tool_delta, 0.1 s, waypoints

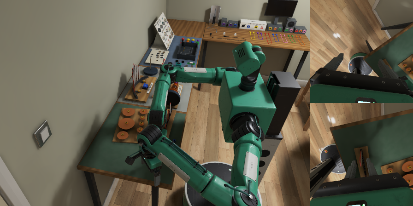R 11 980 861, -1 100 0, -97 -1 25, 32. L -14 832 593, 0 100 0, -46 0 89, 110. Base. Camera 1116, 0 62 78, 100 -1 0

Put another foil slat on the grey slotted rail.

R500500515500500500468 L500501500500500501500 B500501500
